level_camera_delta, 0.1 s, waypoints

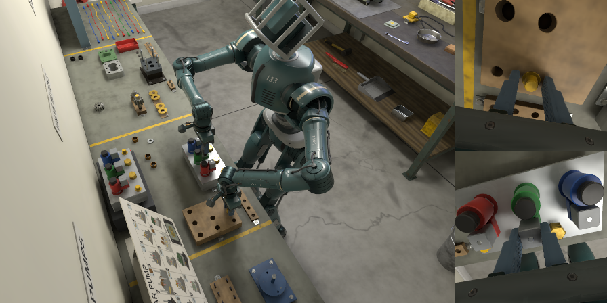R -90 1033 927, 0 100 1, -43 0 90, 25. L 12 1109 676, 1 100 1, -45 0 89, 30. Base. Camera 1160, 1 75 66, 100 -1 0

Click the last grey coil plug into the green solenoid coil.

R500520500499498500476 L500501500500500500500 B500500500
